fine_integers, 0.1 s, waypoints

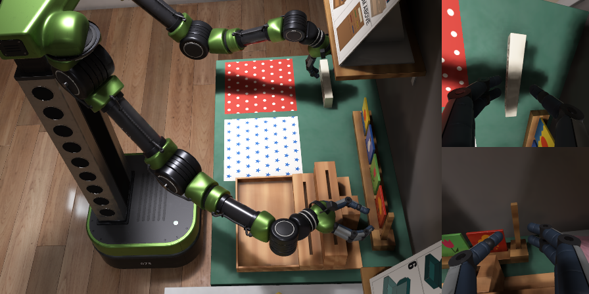R 796 -502 134, 98 -2 -21, -2 -100 0, 40, tips 0 -29 145, 12 28 147, -12 28 147. L 755 98 85, 17 1 -98, 98 0 17, 45, tips 0 32 145, 12 -31 146, -12 -31 146. Base. Camera 538 -1176 1433, -8 58 -81, 100 1 -9
79557,-50163,13397,24392,-308,19617,4010,0,-2918,14539,1152,2802,14655,-1152,2802,14655,75473,9799,8536,21308,21348,1924,4521,0,3180,14543,1151,-3051,14645,-1152,-3051,14645,0,0,0

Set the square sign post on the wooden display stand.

80557,-50150,13397,24423,-292,19607,3260,0,-2468,14539,1152,2352,14655,-1152,2352,14655,75473,9799,7536,21250,21369,1954,3739,0,2630,14443,1151,-2601,14595,-1152,-2601,14595,-11,-75,-2
